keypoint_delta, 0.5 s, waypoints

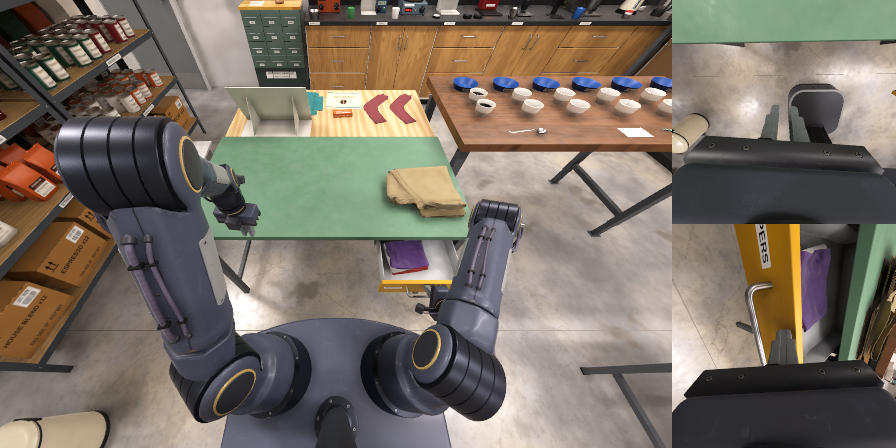R 346 832 285, -1 69 73, 1 -73 69, 0. L -279 598 388, 0 100 1, 99 0 -10, 14. Base. Head 0 55. Camera 1590, 0 82 57, 100 0 0

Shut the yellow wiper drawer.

R500519534499475525499464525 L499500501 B500500500
